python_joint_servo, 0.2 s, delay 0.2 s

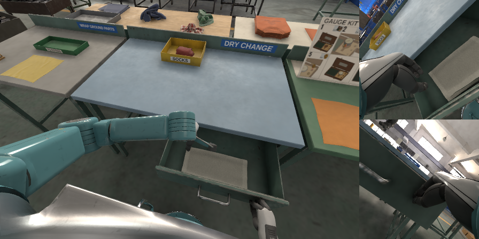R joints 15 50 -100 101 -77 -81 133, 278 -230 752, 64 9 -76, 77 0 64, 0, tips 15 39 125, 21 50 125, 4 45 123. L joints 49 23 -71 116 23 -99 75, 393 52 887, -17 0 -99, -99 0 17, 26, tips 15 -26 124, 21 -67 125, 4 -67 126. Torso joints 348. Base. Head 15 53. Camera 124 19 1396, 58 16 -80, 26 -97 0
right.servo_j([0.270, 0.879, -1.738, 1.756, -1.340, -1.422, 2.329])
right.gripper.move(0.000)
right.move_thumb(0.015, 0.039, 0.125)
right.move_index(0.021, 0.050, 0.125)
right.move_middle(0.004, 0.045, 0.123)
left.servo_j([0.855, 0.404, -1.246, 2.032, 0.403, -1.726, 1.313])
left.gripper.move(0.026)
left.move_thumb(0.015, -0.026, 0.124)
left.move_index(0.021, -0.067, 0.125)
left.move_middle(0.004, -0.067, 0.126)
torso.move(0.348)
base.move(0.000, 0.000, 0.000)
head.move(0.265, 0.922)

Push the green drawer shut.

right.servo_j([0.378, 0.826, -1.688, 1.638, -1.310, -1.336, 2.383])
right.move_thumb(0.016, 0.044, 0.123)
right.move_index(0.021, 0.049, 0.125)
right.move_middle(0.004, 0.050, 0.125)
left.servo_j([0.858, 0.401, -1.244, 2.025, 0.406, -1.724, 1.310])
left.gripper.move(0.027)
left.move_index(0.021, -0.068, 0.125)
head.move(0.263, 0.923)
